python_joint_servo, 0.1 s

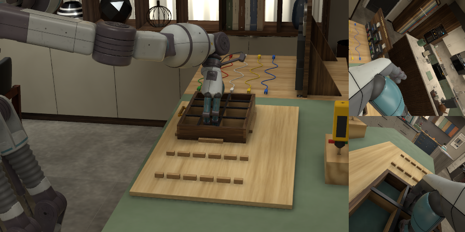R joints 96 -5 -100 62 67 -112 150, 720 136 59, -3 -3 -100, 12 -99 3, 31, tips 22 32 153, 30 84 154, 6 84 154. L joints 2 144 39 127 -113 55 20, 677 141 657, 84 -49 -21, -39 -83 40, 119, tips 21 14 152, 30 -130 154, 6 -130 154. Torso joints 523. Camera 1195 -1586 807, -31 87 -38, 95 32 -3
right.servo_j([1.668, -0.091, -1.737, 1.083, 1.172, -1.961, 2.616])
right.gripper.move(0.031)
right.move_thumb(0.022, 0.032, 0.153)
right.move_index(0.030, 0.084, 0.154)
right.move_middle(0.006, 0.084, 0.154)
left.servo_j([0.037, 2.509, 0.674, 2.210, -1.978, 0.968, 0.354])
left.gripper.move(0.119)
left.move_thumb(0.021, 0.014, 0.152)
left.move_index(0.030, -0.130, 0.154)
left.move_middle(0.006, -0.130, 0.154)
torso.move(0.523)

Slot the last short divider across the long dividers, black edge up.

right.servo_j([1.671, -0.089, -1.733, 1.088, 1.174, -1.967, 2.616])
right.gripper.move(0.032)
right.move_thumb(0.022, 0.033, 0.153)
